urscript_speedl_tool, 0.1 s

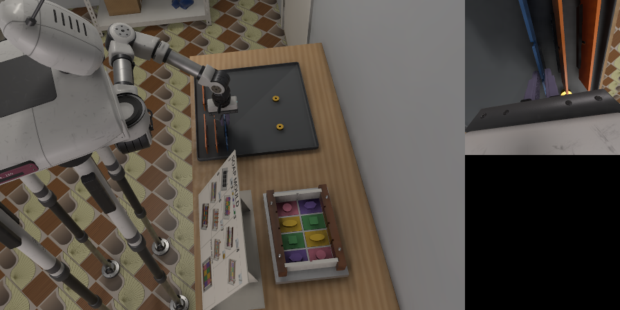R -120 1297 1055, 1 100 0, -100 1 -8, 12. Base. Camera 1336, -6 82 57, 100 7 0

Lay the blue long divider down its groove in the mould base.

speedl(in_tool([0.000, 0.000, 0.000, 0.00, 0.00, 0.00]), a=5)
rq_move(254)
set_base([0.000, 0.000, 0.00])
